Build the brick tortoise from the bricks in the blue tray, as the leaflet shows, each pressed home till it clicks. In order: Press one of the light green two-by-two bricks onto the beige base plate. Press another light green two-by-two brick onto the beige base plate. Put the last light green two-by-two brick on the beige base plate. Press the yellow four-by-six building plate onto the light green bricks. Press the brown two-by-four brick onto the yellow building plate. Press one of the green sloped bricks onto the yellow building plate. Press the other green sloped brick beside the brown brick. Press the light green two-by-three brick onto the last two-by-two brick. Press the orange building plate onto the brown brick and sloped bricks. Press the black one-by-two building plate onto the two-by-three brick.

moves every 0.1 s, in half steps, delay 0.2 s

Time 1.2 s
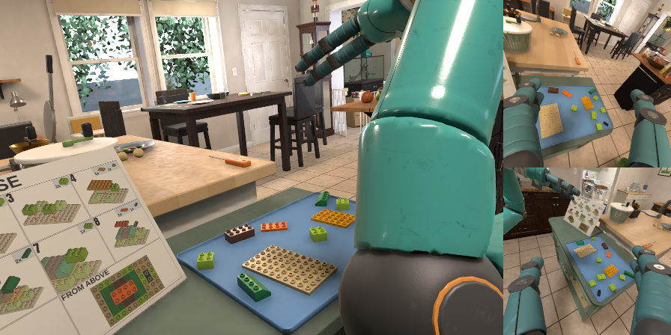C516 R610503410408537488480481596126t500425646i512574647m488574647e682543455 L537498383474535590589473536126t500575645i512426647m488426647e522537295

hold
B505499501
B516496504
B531493507
B545490510
B552488512
B553488512
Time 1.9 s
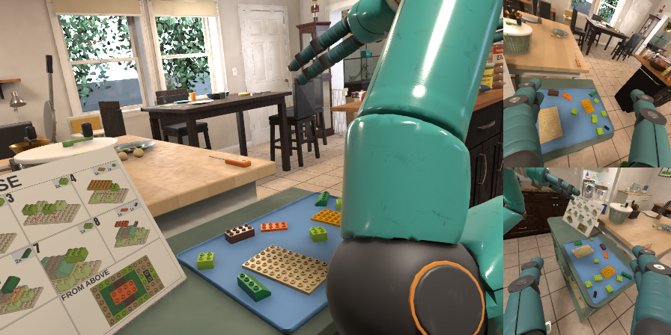C516 R605503420408537486478481596126t500425646i512574647m488574647e676543467 L533498391472535590589473538126t500575645i512426647m488426647e519537304

B547489511
B536492509
B521495505
hold
hold
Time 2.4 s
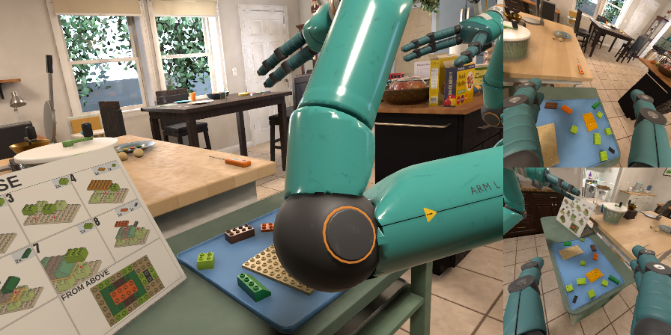C516 R594504442409537482474482595126t500425646i512574647m488574647e664543490 L523498410469535588587473541126t500575645i512426647m488426647e513537321

hold
hold
hold
hold
hold
